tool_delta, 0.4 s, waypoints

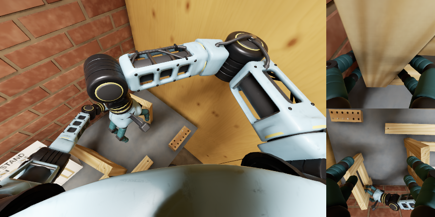R -105 373 152, 0 100 0, -64 0 -77, 84, tips 19 -50 131, 19 50 131, -19 50 131, -19 -50 131. L -323 660 469, 39 50 77, 90 -1 -44, 56, tips 18 37 131, 19 -35 131, -19 -38 131, -19 35 131. Base. Camera 1598, 0 86 51, 100 0 0

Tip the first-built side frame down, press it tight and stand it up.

R501500500500500500501t500500500i500500500m500501500r500500500 L505514501498501499485t501469492i497541485m497545483r497458483 B500500500
